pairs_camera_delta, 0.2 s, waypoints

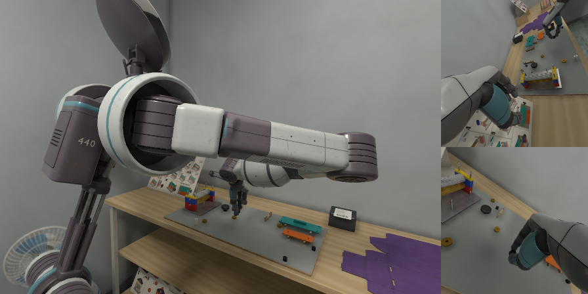R 81 296 1045, -4 99 14, 55 -9 83, 1, tips 21 42 153, 24 72 155, 9 55 79. L -273 96 1403, -4 99 15, -100 -5 3, 40, tips 22 -28 153, 30 -88 155, 6 -88 154. Camera 550, 4 -99 -14

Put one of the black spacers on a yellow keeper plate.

R: position x=-42 y=-18 z=+31 rotation rx=+0.0 ry=-0.1 rz=+0.0 grip=-1 thumb thumb_x=+2 thumb_y=+12 thumb_z=-3 index index_x=+2 index_y=-12 index_z=-4 middle middle_x=+0 middle_y=+0 middle_z=+0 | L: position x=+0 y=+0 z=+0 rotation rx=+0.0 ry=+0.0 rz=-0.1 grip=+1 thumb thumb_x=+0 thumb_y=+0 thumb_z=+0 index index_x=+0 index_y=+0 index_z=+0 middle middle_x=+0 middle_y=+0 middle_z=-1
